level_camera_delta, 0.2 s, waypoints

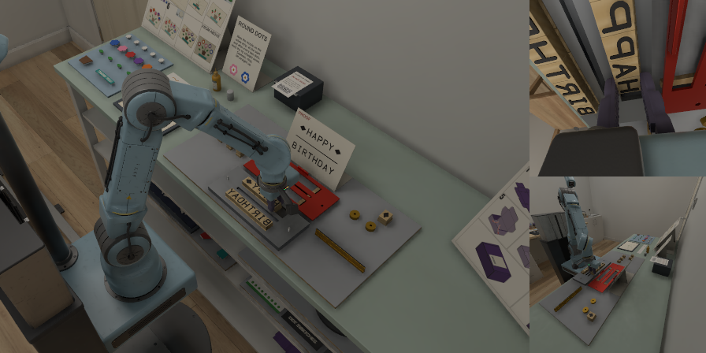R 23 1046 847, 2 100 2, 73 -2 68, 23. Camera 1087, 0 74 67, 100 0 0

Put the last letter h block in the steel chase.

R500501500499500500510
